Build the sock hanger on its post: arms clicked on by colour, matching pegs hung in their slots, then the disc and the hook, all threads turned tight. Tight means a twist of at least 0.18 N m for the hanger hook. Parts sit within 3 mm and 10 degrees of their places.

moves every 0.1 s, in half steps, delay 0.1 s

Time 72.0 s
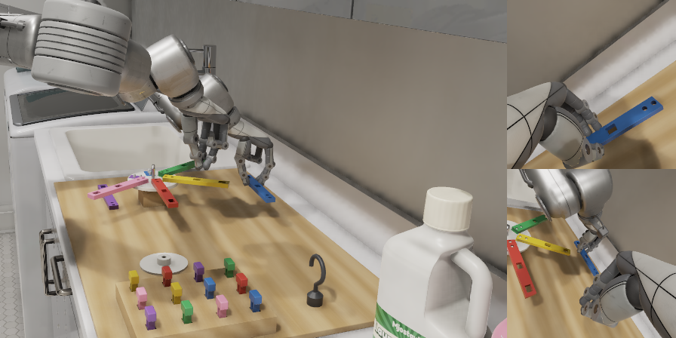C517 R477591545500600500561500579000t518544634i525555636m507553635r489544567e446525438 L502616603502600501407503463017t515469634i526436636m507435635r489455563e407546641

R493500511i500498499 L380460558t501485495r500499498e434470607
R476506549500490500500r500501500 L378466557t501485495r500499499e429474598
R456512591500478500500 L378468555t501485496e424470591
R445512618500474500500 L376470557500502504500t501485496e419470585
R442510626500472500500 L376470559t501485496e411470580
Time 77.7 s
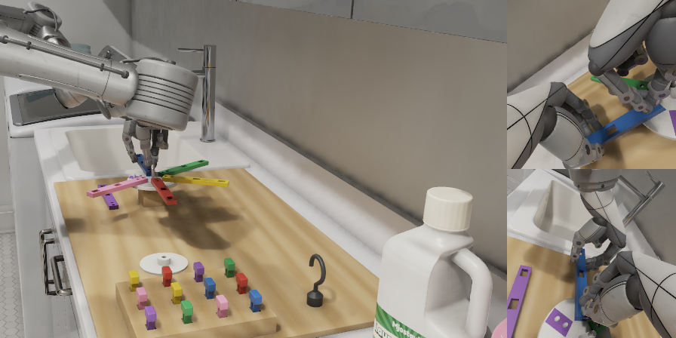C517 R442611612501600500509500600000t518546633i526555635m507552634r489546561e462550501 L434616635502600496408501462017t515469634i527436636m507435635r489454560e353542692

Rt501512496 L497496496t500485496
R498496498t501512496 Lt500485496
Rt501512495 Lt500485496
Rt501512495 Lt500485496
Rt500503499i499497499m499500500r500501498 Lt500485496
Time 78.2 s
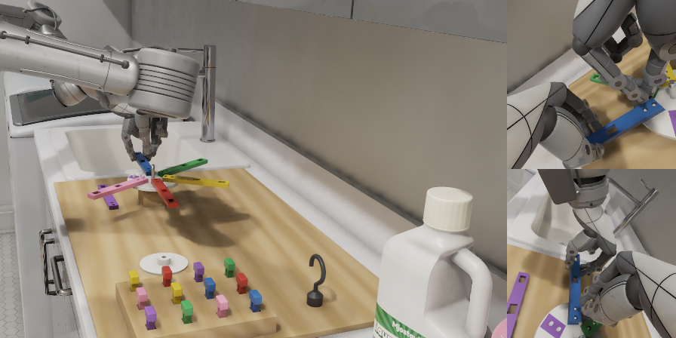C517 R442606612501600500509499600000t518546634i526555635m507552634r489546561e463546501 L434615634502600497408501462017t515469634i527436636m507435635r489454560e353542692

Rt500501500i499498499r500500501 Lt500485496i498508498
R506494485i499498499r500499503 L498500498t500493498i499504499m500502499
R519486464r500498504e506474468 L498504498t500501500i500500499m500501500
R534478442m501500500r500499503 L499504496i500500499m500499500
R544470425 Li500499500
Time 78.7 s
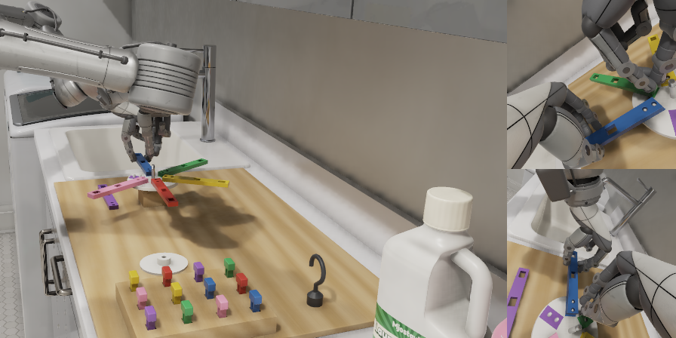C517 R445604607501600500509499600000t518545634i526555635m506553635r489545563e463544497 L434616634502600497407501462019t515470634i526435635m507434635r489454560e353542692

R549466415500502502500r500500501 Lt500500499i500499500m500499500
R551466412m500499499 Lt500501500i500498500m500498500
R549476413 L498482498500504500500t499505500i500495500m500494500r500500501e502482502
R546492421 L498458500500510500500t499507500i500489500m500490500r500502505e497460506
R534502442t500503499i499497499r500500501 L497452496500526502500t499509500i499487500m500488500r500503507
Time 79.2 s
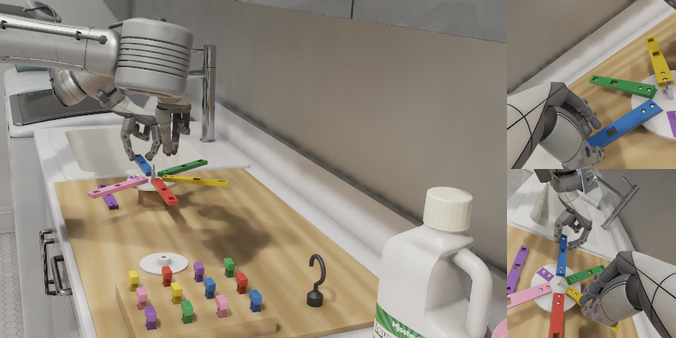C517 R458597585501600501510499600000t518545634i526555635m507553634r489545565e462533474 L434614634502600496407501464027t515474634i526430635m507429635r489454561e353541692

R513502473t500503499 L491466489499548506500t499507500i499490500m500491500r500502507
Rt500503499 L488484486499562508500t499503500r500501505
L484494484497564508500r500500504
Re501500506 L484500480499564508500t500499500e502452500
R498498498 L483502478499566508500e515448494
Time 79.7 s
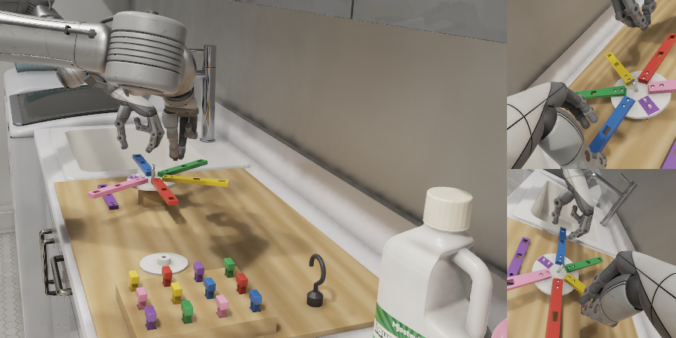C517 R461598580501600500510500600000t518545634i526555636m507554634r489545566e461530467 L431608631495600497401495510046t513481634i526418635m507419635r489457571e348529694

L483504476501566506500e526444489
L483506476501564504500
L483508476501564504500
Rt500502499i500498499 L483508478501566504500
L483510478502566502500
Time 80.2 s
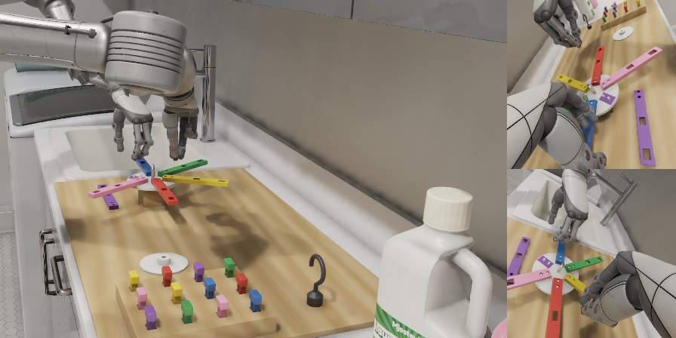C517 R461597580501600500510500600000t518545634i526555636m507554634r489545566e461530467 L427610625490599503424490565045t514480634i526418635m507419635r489457571e355515691

Rt500503499i499497499 L484508480502562500500e573436449
Rt500503499 L483508478502562500500e553478466
Rt500503499 L481510475502564500500
Rt500503499 L477512475500566500500
Rt500503499 L478512479498566500500
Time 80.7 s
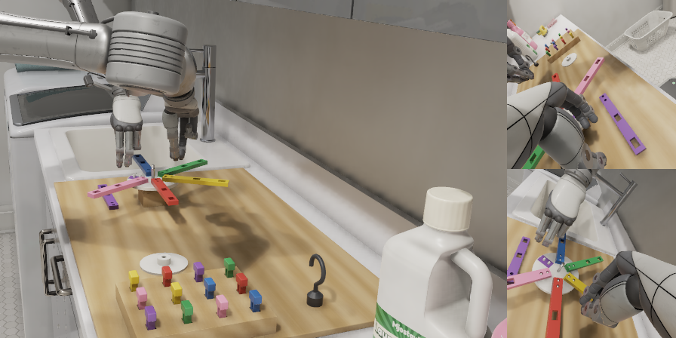C517 R461598580501600500510500600000t518545634i526555635m507553634r489545566e461530468 L423613620494599510473489596045t514480634i526418635m507419635r489457571e368504683

Rt500503499 L480512481498564502500e525550495
Rt500503499 L480512479496564501500e532546488
Rt500503499 L482514480496564501500e534542484
Rt500503499 L484516480494566501500e537540480
Rt500503499 L484516482494564501500
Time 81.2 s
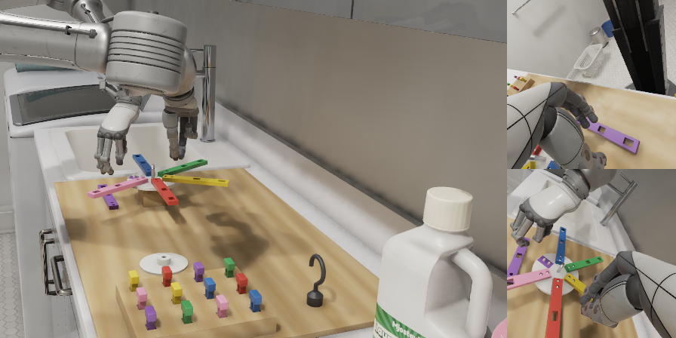C517 R461597580501600500510500600000t518545634i526555635m507553634r489545566e461530467 L419617615500600508531493595045t514480634i526418635m507419635r489457571e374516682

Rt500503499 L484518486494564501500
Rt500503499 L485520488494564501500
Rt500503499 L489520489496564503500e545532463
Rt500503499 L491522491495564505500e550528456
Rt500503499 L495524493495562505500e548528454
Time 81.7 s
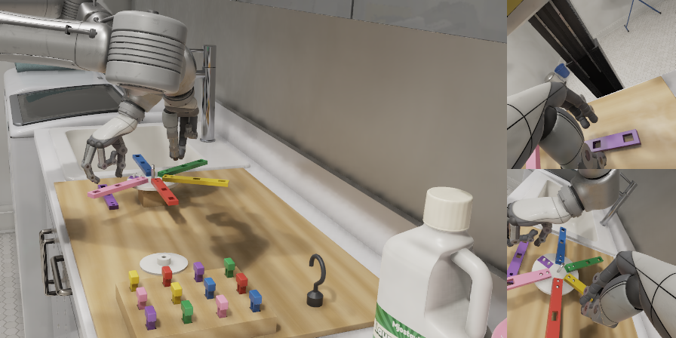C517 R461597580501600500510500600000t518545634i526555635m507553634r489545566e461530467 L416622611501600501579499561045t514480634i526418635m507419635r489457571e384525675

Rt500503499 L495520495498546504500
Rt500503499 L496508498500522502500
Rt500503499
Rt500503499
Rt500503499
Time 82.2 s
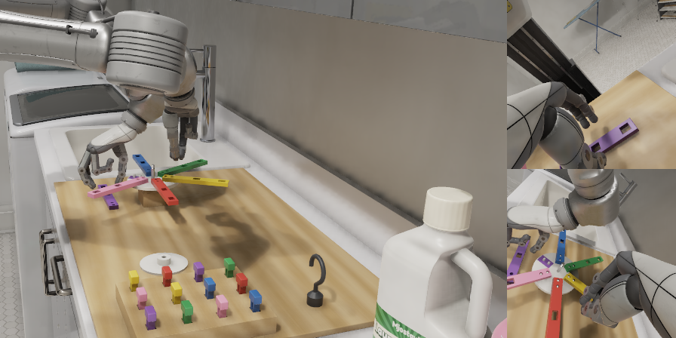C517 R461598580501600500510500600000t518545634i526555635m507553634r489545566e461530468 L415625610498600499593502537045t514480634i526418635m507419635r489457571e390529669

Rt500503499
Rt500503499
R496498501t500503499 L498500502
Rt500503499
Rt500503499
hold
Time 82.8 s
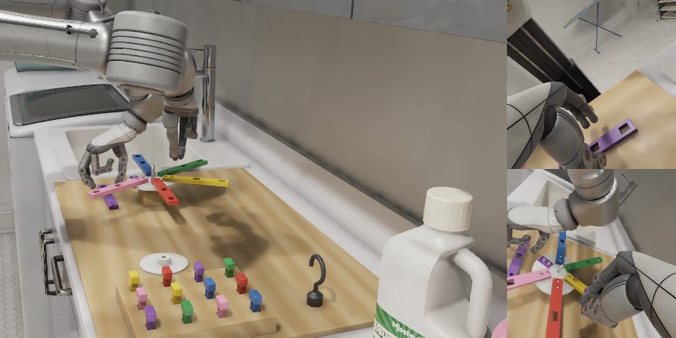C517 R461597580501600500510500600000t518545634i526555635m507553634r489545566e461530468 L415626611498600499593502537045t514480634i526418635m507419635r489457571e390529669

hold
L496514503502500498500t500498500i500502500m500502500
L495526505t501495500i500505500m500505500
R498498502 L496528503i500505500
L498520502t501496500i500505500m500505500
L498512500t501496500i500505500m500505500
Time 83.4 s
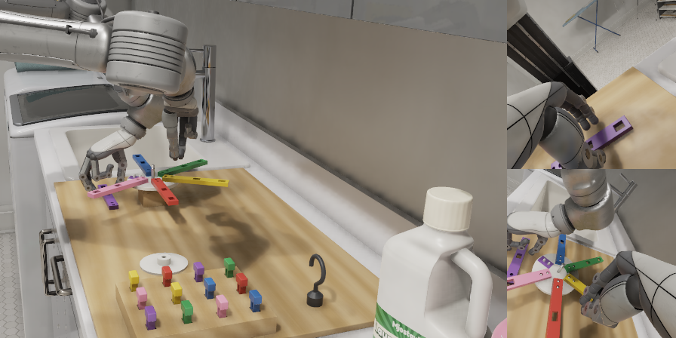C517 R461597580501600500510500600000t518545634i526555635m507553634r489545566e461530468 L415630611499600500593501537037t514476634i525423635m507423635r489457571e390532669

Li500505500m500505500
Lt501496500i500505500m500505500
Lt501496500i500505500m500505500
Lt501495500i500505500m500505500
Lt501494500i500505500m500505500
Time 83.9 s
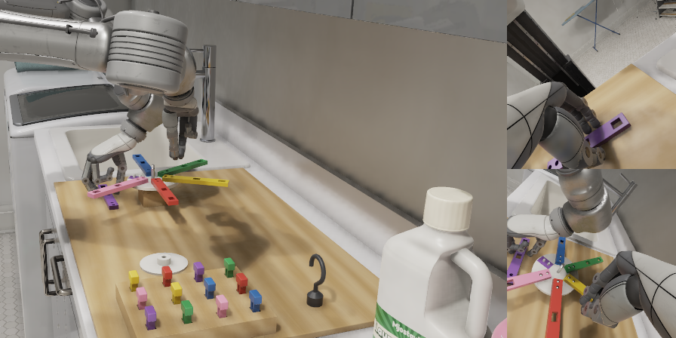C517 R461597580501600500510500600000t518545634i526555635m507553634r489545566e461530468 L415631612499600500593501538027t515474634i526430636m507430635r489457571e390533668

Lt501494500i500505500m500505500
L494502499t501493500i500506500m500505500
Lt501492500i500506500m500505500
Lt501496499m500500499
Lt501489497i499502498m499502498
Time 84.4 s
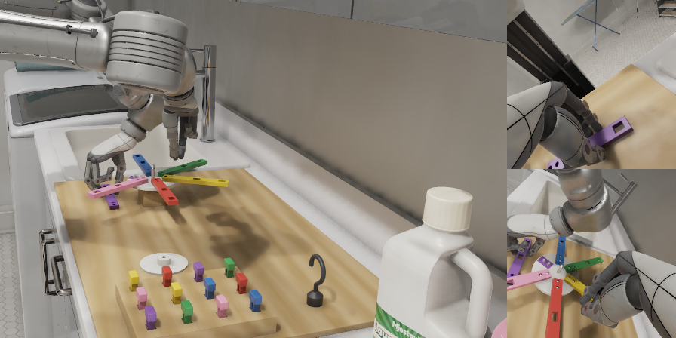C517 R461597580501600500510500600000t518545634i526555635m507553634r489545566e461530468 L415631612500600500593500538019t515473636i526438636m507437636r489457571e390533668

L496502500500502502500t502483496i499504498m499505498r500500497
L496492500t502479494i499506497m499507497
L494478499t502481495r500500497
L496452500t502483495i498508497r500500497e497468506
L498430500500496500500t501484496i498509497m500508497r500500497e495454507
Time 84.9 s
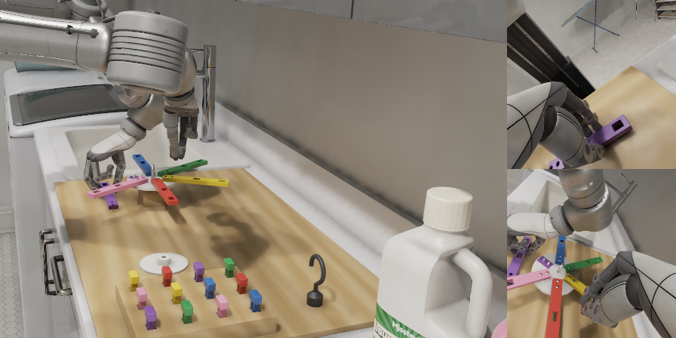C517 R461597580500600500510500600000t518545634i526555635m507553634r489545566e461530468 L415629611499600500593501537017t515470635i526437636m506436635r489457568e390532669

L498418500500482500500t501484496r500500497e482448518
L496416500500466500500t501483496r500499497e468450528
L496420500498450500500t501483495r500499497e460452533
L496426498498442502500t501483495r500499497e453454534
R496498500t500502499i500498499 L497434490498438502500t501483495r500499498e454458530
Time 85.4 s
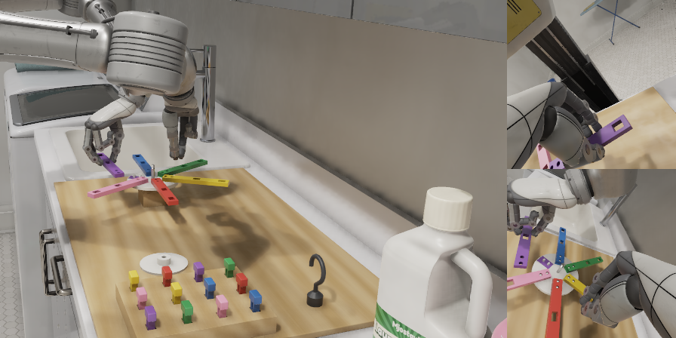C517 R461597580500600500510499600000t518545634i526555635m507553634r489545566e461530468 L415609611499600500582500557017t515470635i526437635m507437636r489456563e383517675

R493500505 L496446481500438500500t501483495r500499498e456466527
R479508542t500503499i499497499 L496492481500438500500t501483495r500498499e465486522
R462518578 L496540485498440500500t501483495e475512519
R464526580 L497562496498442500500t501483496e482522516
R472528559500500500500 L498560502498448500500t501483496e484518514
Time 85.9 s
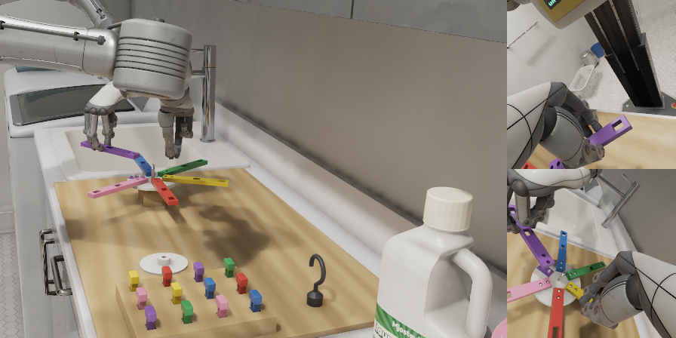C517 R457599588500600500510500600000t518545634i526555635m507553634r489545566e463534476 L414603607499600500539501592017t515470634i526437636m507437636r489453560e373510681

R484520528 L496538500498468498500t501483496e491510507
Lt501483495
R497498494 Lt501483495
Lt501483495
Lt501483496
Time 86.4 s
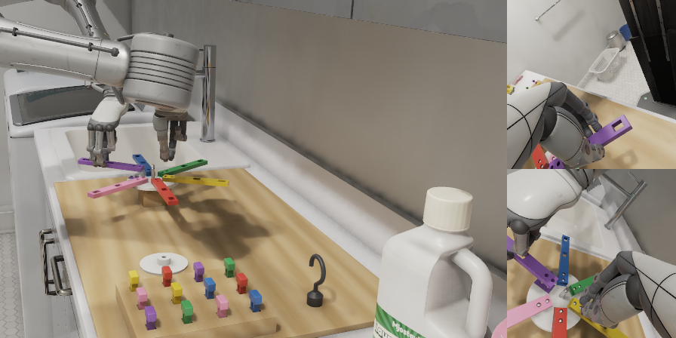C517 R454603596500600500510500600000t518545634i526555635m507553634r489545566e464539484 L414611607500600499515501599017t515470635i526437636m507437636r489453560e371512683

Lt501483496
Lt500483496
R498498500 L498500500t500483495
Lt500483495
Lt500483495
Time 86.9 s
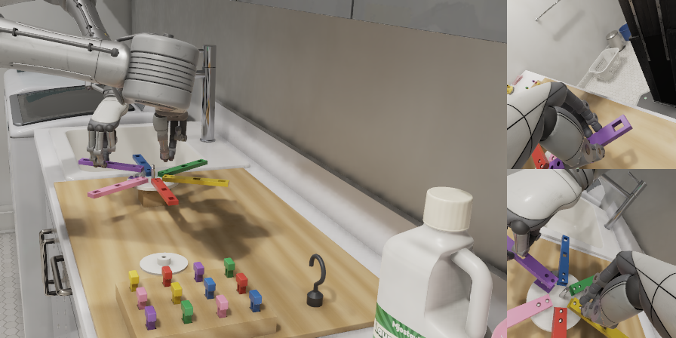C517 R454603596500600500510500600000t518545634i526555635m507553634r489545566e463539484 L415611607500600498515502599017t515470635i526437636m507437636r489453560e371512683

Lt500483495
Lt500483496
R485500504 L496502498498498498500t500483496
R462502513500500498500 L495508495496494498500t500483496
R445506521502500496500 L495510495496494498500t500483495
R440512525 L496508498t500483495
